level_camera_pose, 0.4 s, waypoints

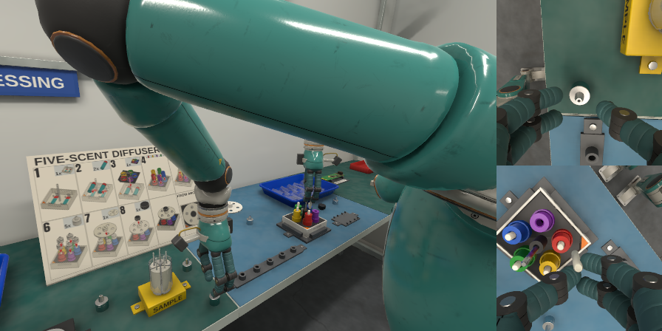R 202 297 694, 2 100 -6, 0 -6 -100, 0, tips 0 -7 145, 12 9 147, -12 5 145. L -53 382 424, 3 100 -4, -59 5 80, 29, tips 0 24 145, 12 -22 147, -12 -22 147. Base. Camera 436, 1 28 96, 100 -5 0
R550574423502600494500494400000t500500500i500500500m500500500 L487595356503600496441505580029t500500500i500500500m500500500 B500500500

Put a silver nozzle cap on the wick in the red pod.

R558579433502600495487495401000t500504498i500495498m500500499 L487596356503600496441505580029i500499500 B501500500
